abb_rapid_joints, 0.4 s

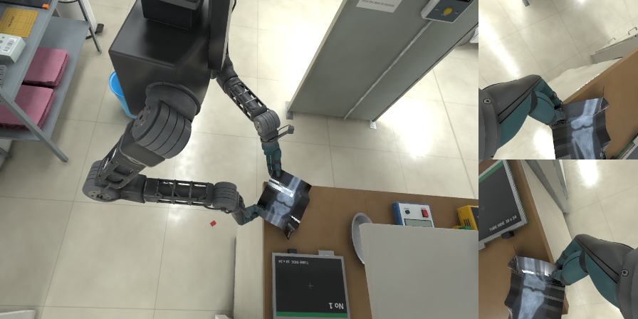R joints -39 12 1 134 10 -64 141, 355 -247 907, 75 49 -45, -16 -53 -83, 0, tips 16 40 124, 19 51 125, 4 48 125, -12 45 120. L joints 0 9 -45 110 3 -74 148, 403 -77 909, 37 -81 -45, -15 -53 83, 0, tips 16 -40 124, 23 -50 126, 3 -50 125, -12 -46 121. Torso joints 633. Base. Camera 190 -544 1910, 5 43 -90, 97 20 15
T_ROB_R: MoveAbsJ [-38.7,12.3,1.0,133.8,10.2,-64.1,140.9], vmax, fine, tool0;
T_ROB_R: g_MoveTo 0.0;
T_ROB_R: Set_thumb [16.3,39.9,123.5];
T_ROB_R: Set_index [19.2,50.8,125.2];
T_ROB_R: Set_middle [4.3,48.2,124.8];
T_ROB_R: Set_ring [-11.6,45.3,120.4];
T_ROB_L: MoveAbsJ [0.3,8.9,-45.5,110.4,2.9,-73.8,148.2], vmax, fine, tool0;
T_ROB_L: g_MoveTo 0.0;
T_ROB_L: Set_thumb [16.4,-39.9,124.0];
T_ROB_L: Set_index [22.8,-50.2,125.6];
T_ROB_L: Set_middle [3.2,-49.7,124.6];
T_ROB_L: Set_ring [-12.1,-46.4,121.2];
Set_torso [632.7];
Set_base [0.0,0.0,0.0];

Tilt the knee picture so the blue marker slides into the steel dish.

T_ROB_R: MoveAbsJ [-35.4,11.2,-1.4,135.4,4.4,-70.0,141.6], vmax, fine, tool0;
T_ROB_R: g_MoveTo 0.4;
T_ROB_R: Set_thumb [17.4,64.2,112.3];
T_ROB_R: Set_index [19.7,33.7,117.0];
T_ROB_R: Set_middle [5.1,42.1,120.3];
T_ROB_R: Set_ring [-11.9,44.7,120.7];
T_ROB_L: MoveAbsJ [2.6,6.8,-46.9,110.5,-0.5,-78.7,148.2], vmax, fine, tool0;
T_ROB_L: Set_thumb [17.3,-66.4,111.8];
T_ROB_L: Set_index [19.2,-32.7,117.6];
T_ROB_L: Set_middle [4.2,-43.3,121.2];
T_ROB_L: Set_ring [-11.7,-44.9,120.5];
Set_base [0.0,0.2,0.0];
